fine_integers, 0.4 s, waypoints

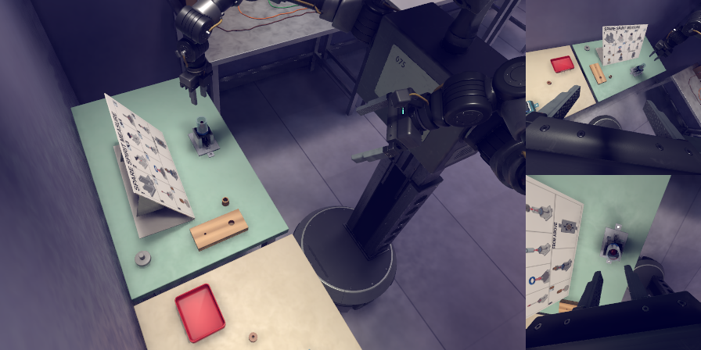R 553 -467 243, 0 0 -100, -88 -47 0, 38. L 390 105 577, 46 -50 -73, -61 -78 16, 110. Base. Camera 843 455 1162, -30 -48 -82, -89 46 6
55349,-46699,24329,26922,-16184,-46,3824,38972,10523,57716,25037,-7728,8890,11000,0,0,0

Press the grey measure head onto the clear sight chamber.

55370,-46637,24332,26919,-16183,-45,3824,38970,10538,57712,25032,-7734,8889,11000,1226,43,728
